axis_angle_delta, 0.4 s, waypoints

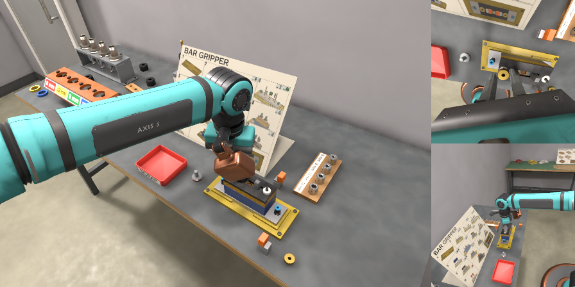R 551 -270 123, 0 0 -100, 12 -99 0, 28. Camera 90 -457 666, 66 32 -68, 37 -93 -9

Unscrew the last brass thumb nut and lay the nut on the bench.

position: 0.0 -0.1 -0.1; rotation: 0.15 0.09 0.98 0.2; gripper: 0.0
